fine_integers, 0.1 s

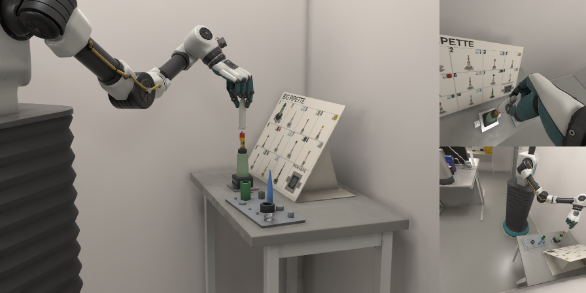R 604 -378 261, 17 -6 -98, -5 -100 5, 6, tips 16 33 124, 16 62 126, 6 45 62, -10 42 56, -22 41 51. Base. Camera -945 -1038 468, 89 42 -20, 43 -90 -1
60351,-37755,26071,30769,-682,2603,581,1551,3283,12390,1580,6182,12566,641,4546,6246,-991,4225,5614,-2156,4135,5110,0,0,0

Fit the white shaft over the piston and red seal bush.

60282,-37734,25270,30685,-668,2493,0,1693,4388,12041,1658,5083,12165,638,4548,6238,-1003,4248,5583,-2117,4135,5110,0,-1,1
